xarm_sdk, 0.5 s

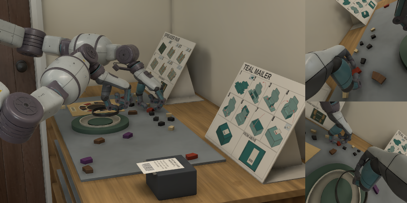R 690 103 958, 4 2 -100, 99 9 4, 0, tips 24 47 133, 28 66 135, 9 55 79. L 829 268 910, 0 1 -100, -83 56 0, 14, tips 24 -34 133, 26 -82 135, 8 -54 93. Base. Camera 610 -1756 1506, 11 96 -27, 99 -12 -2
right.set_servo_cartesian([689.5, 102.5, 958.2, 177.5, -0.8, 95.3])
right.set_gripper_position(0)
right.move_thumb(24.4, 47.5, 132.9)
right.move_index(27.7, 65.7, 135.3)
right.move_middle(8.9, 55.1, 78.6)
left.set_servo_cartesian([829.1, 268.0, 909.5, 179.8, 0.4, -124.4])
left.set_gripper_position(98)
left.move_thumb(24.4, -34.0, 133.3)
left.move_index(25.7, -82.1, 135.0)
left.move_middle(8.4, -54.0, 93.3)
base.move(0.0, 0.0, 0.0)

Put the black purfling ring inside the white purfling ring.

right.set_servo_cartesian([665.5, 118.2, 945.6, 177.7, -0.3, 89.6])
right.move_thumb(25.1, 51.9, 130.8)
right.move_index(28.5, 61.5, 132.8)
right.move_middle(8.9, 55.2, 78.6)
left.set_servo_cartesian([829.1, 267.8, 908.7, 179.8, 0.4, -124.4])
left.set_gripper_position(100)
left.move_thumb(24.3, -34.2, 133.3)
left.move_index(25.9, -81.7, 135.0)
left.move_middle(8.4, -54.0, 93.5)
